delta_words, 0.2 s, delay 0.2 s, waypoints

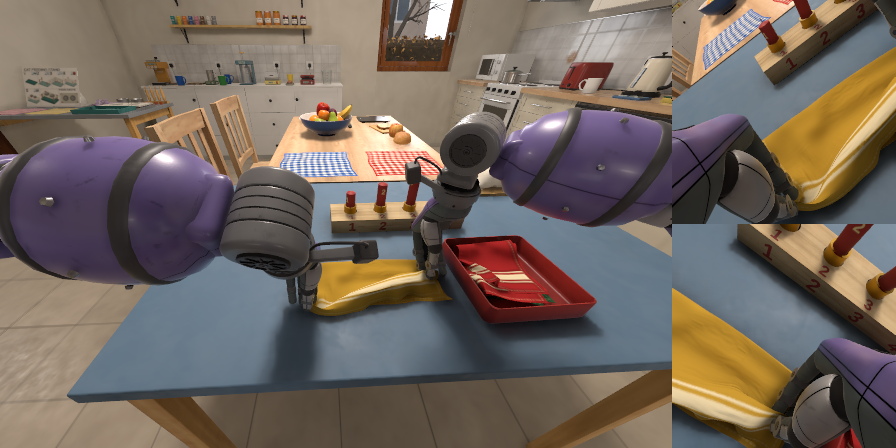R 167 308 293, 3 84 -54, -4 54 84, 0, tips 16 42 123, 21 56 125, 4 55 125, -13 51 122. L -43 314 241, 1 99 -12, 6 -12 -99, 0, tips 12 -37 125, 20 -49 125, 4 -46 124, -13 -47 122. Base. Camera 337, 0 57 82, 100 0 0

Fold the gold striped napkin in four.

R down 3 away 4 tipaway 10 tipleft 1t501510497i500492497m500497499r500500500 L down 2 tipaway 3 open 1t504482494i500510496m500501500 B501500500
